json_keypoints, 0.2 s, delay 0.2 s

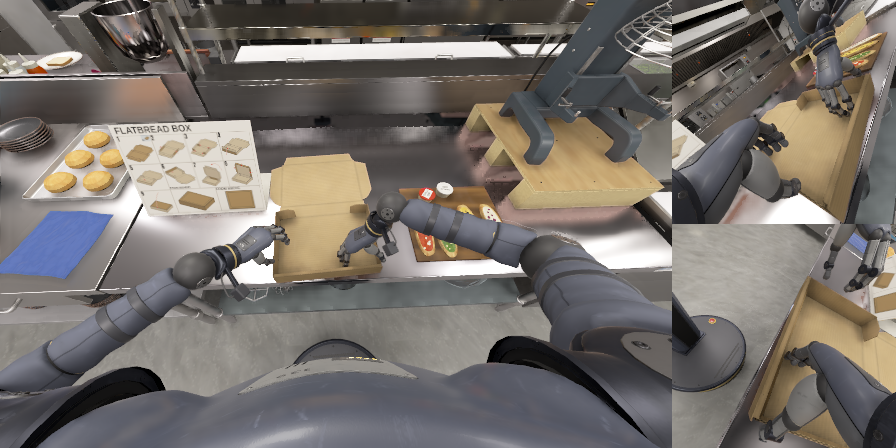R 394 -106 34, -17 -24 -95, 5 97 -26, 96, tips 15 -13 122, 22 104 125, 3 103 125, -13 107 122, -28 104 102. L 418 137 96, 22 -27 -94, -72 60 -35, 50, tips 15 -14 125, 21 -79 125, 4 -79 125, -13 -80 121, -28 -82 110. Base. Head -4 57. Camera 119 -5 676, 54 -4 -84, -7 -100 0
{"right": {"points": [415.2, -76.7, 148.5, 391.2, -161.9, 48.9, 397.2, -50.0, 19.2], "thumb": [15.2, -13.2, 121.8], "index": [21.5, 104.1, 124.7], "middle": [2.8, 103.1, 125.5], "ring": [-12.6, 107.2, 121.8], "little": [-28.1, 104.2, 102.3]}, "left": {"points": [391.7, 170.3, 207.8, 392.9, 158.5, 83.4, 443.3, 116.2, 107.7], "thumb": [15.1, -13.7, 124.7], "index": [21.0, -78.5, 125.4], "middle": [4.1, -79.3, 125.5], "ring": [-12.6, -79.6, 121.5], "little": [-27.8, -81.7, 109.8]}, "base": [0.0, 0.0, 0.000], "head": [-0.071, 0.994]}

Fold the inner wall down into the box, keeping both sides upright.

{"right": {"points": [414.5, -75.5, 142.9, 390.6, -158.4, 43.9, 394.7, -55.7, 14.6], "thumb": [11.7, -7.1, 122.8], "index": [23.5, 104.3, 124.4], "middle": [4.1, 104.3, 126.6], "ring": [-13.2, 106.7, 121.4], "little": [-28.5, 104.6, 101.7]}, "left": {"points": [380.3, 141.3, 208.9, 379.2, 132.6, 86.8, 421.5, 111.5, 97.5], "thumb": [15.1, -25.7, 124.7], "index": [21.0, -67.5, 125.4], "middle": [4.1, -68.3, 125.5], "ring": [-12.6, -68.6, 121.5], "little": [-27.8, -70.5, 109.4]}}
